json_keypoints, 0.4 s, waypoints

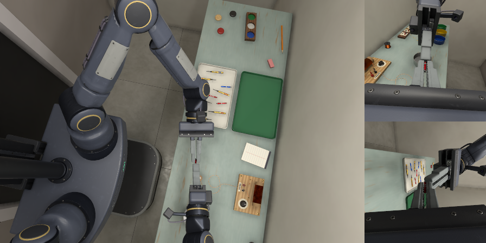R 435 107 182, -20 92 -34, -7 34 94, 4. L 428 138 185, 20 -93 -30, -98 -21 1, 5. Camera 395 73 982, -5 22 -98, 98 21 0
{"right": {"points": [458.3, -3.5, 223.4, 435.4, 102.7, 171.0, 433.8, 110.7, 193.5]}, "left": {"points": [403.8, 250.2, 220.4, 415.4, 135.5, 184.8, 439.9, 140.7, 184.7]}}

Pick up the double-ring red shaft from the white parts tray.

{"right": {"points": [458.2, -3.7, 223.2, 435.3, 103.2, 172.6, 433.9, 109.9, 191.6]}, "left": {"points": [402.9, 250.5, 219.7, 407.2, 134.2, 184.1, 446.3, 142.6, 183.9]}}
